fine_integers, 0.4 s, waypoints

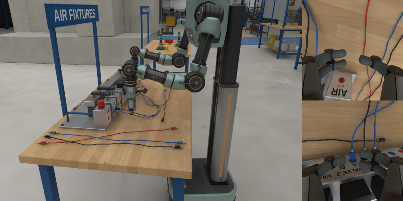R 474 -194 74, 4 24 -97, 16 96 24, 24, tips 0 -21 130, 12 20 131, -12 20 130. L 459 300 80, 0 0 -100, -4 100 0, 23, tips 0 21 129, 12 -20 130, -12 -20 131. Base. Camera 375 1413 584, -1 -93 -37, -100 2 -1
47366,-19414,7362,2498,30878,3811,2353,0,-2098,12954,1152,1965,13067,-1151,1966,13032,45895,29970,7992,613,-31407,-46,2333,0,2075,12929,1152,-1983,13045,-1151,-1953,13066,0,0,0

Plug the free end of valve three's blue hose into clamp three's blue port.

41333,-21312,8362,7429,30534,2934,2392,0,-2155,12950,1151,1977,13059,-1151,1996,13072,45893,29968,7997,636,-31372,-72,2303,0,2159,13008,1152,-2030,13067,-1151,-2008,13087,-10,7,5
